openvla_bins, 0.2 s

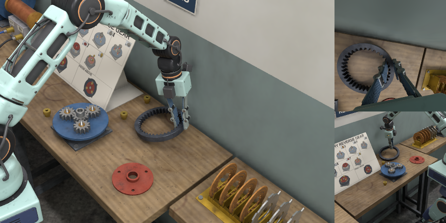R 46 36 1328, 17 82 55, 91 8 -40, 19. Base. Camera 934, 7 -77 -64

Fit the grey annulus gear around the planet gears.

122 114 120 119 143 109 18 128 128 128
